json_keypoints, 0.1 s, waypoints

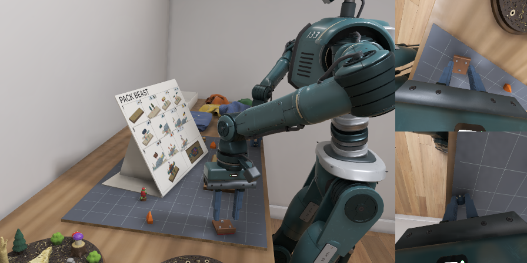R 227 -325 22, 1 0 -100, 93 37 1, 19. L 300 356 53, 0 0 -100, 94 34 0, 35. Base. Camera 281 1112 461, 12 -95 -28, -99 -15 7
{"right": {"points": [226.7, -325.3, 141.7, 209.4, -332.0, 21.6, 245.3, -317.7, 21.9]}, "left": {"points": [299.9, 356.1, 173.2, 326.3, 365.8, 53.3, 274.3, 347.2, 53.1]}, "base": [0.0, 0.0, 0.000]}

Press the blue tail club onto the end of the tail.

{"right": {"points": [227.8, -325.2, 141.9, 218.2, -328.8, 21.9, 236.9, -321.1, 21.9]}, "left": {"points": [299.6, 356.2, 173.7, 326.2, 365.9, 53.9, 274.0, 347.8, 53.6]}, "base": [0.0, -0.8, 0.001]}
